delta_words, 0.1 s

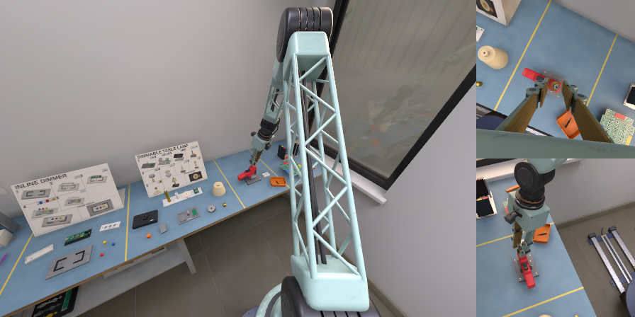R 116 686 912, -18 96 22, 71 -3 70, 38. Camera 866, 0 59 81, 100 0 0

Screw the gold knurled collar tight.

R left 1 down 4 tipnear 5 ccw 4 tipright 5
